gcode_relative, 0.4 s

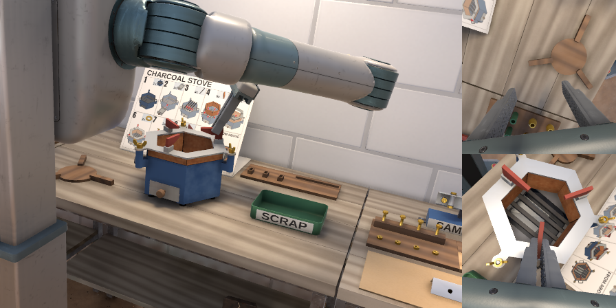R 511 -157 196, -12 39 -91, 86 50 10, 7. L 454 294 187, 0 0 -100, -87 -50 0, 82. Base. Camera -647 -620 589, 88 31 -35, 37 -92 11

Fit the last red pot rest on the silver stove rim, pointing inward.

T1 G91 G1 X0.9 Y0.0 Z0.5 A-0.2 B0.5 C0.0 S0.0
